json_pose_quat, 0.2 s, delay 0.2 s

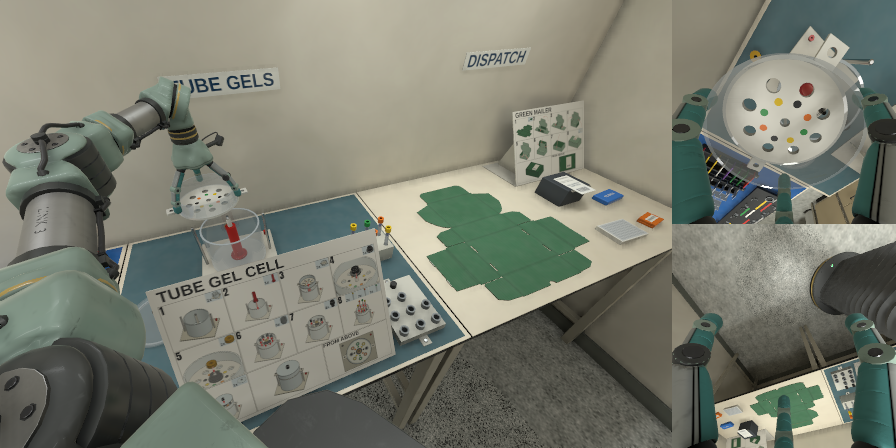R 306 -457 1302, 0 0 -100, 0 100 0, 142, tips 0 -82 147, 71 41 147, -71 41 147. L 429 684 1081, 0 0 -100, 54 -84 0, 142, tips 0 87 143, 74 -43 143, -73 -41 144. Base. Head 33 40. Camera 93 50 1502, 64 41 -65, 54 -84 0
{"right": {"position": [0.306, -0.457, 1.302], "rotation": [0.000, 0.000, 1.000, -0.001], "gripper": 0.142, "thumb": [0.000, -0.082, 0.147], "index": [0.071, 0.041, 0.147], "middle": [-0.071, 0.041, 0.147]}, "left": {"position": [0.429, 0.684, 1.081], "rotation": [0.000, -0.960, -0.281, -0.002], "gripper": 0.142, "thumb": [0.000, 0.087, 0.143], "index": [0.074, -0.043, 0.143], "middle": [-0.073, -0.041, 0.144]}, "base": [0.000, 0.000, 0.000], "head": [0.572, 0.701]}

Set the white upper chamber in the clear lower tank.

{"right": {"position": [0.308, -0.459, 1.300], "rotation": [0.000, 0.000, 1.000, 0.000]}, "left": {"position": [0.430, 0.682, 1.082], "rotation": [0.002, -0.960, -0.281, -0.002], "gripper": 0.139, "thumb": [0.000, 0.057, 0.150], "index": [0.038, -0.016, 0.151], "middle": [-0.041, -0.019, 0.151]}, "base": [-0.054, 0.036, 0.029]}
